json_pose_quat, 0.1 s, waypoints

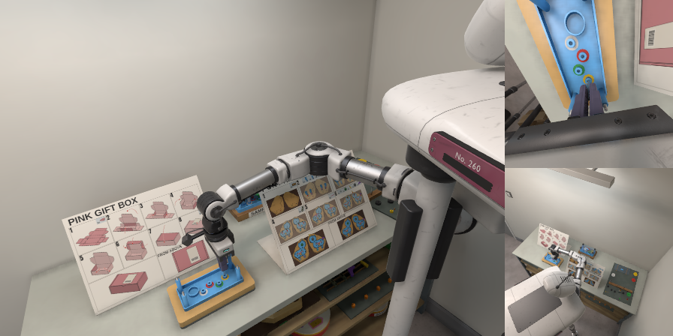R 358 569 74, 0 0 -100, 87 48 0, 5. Base. Camera -270 436 730, 89 2 -46, -3 -100 -9
{"arm": {"position": [0.358, 0.569, 0.074], "rotation": [0.001, 0.508, 0.862, 0.000], "gripper": 0.005}, "base": [0.000, 0.000, 0.000]}

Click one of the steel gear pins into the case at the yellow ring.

{"arm": {"position": [0.358, 0.569, 0.068], "rotation": [0.001, 0.508, 0.861, 0.005], "gripper": 0.000}}
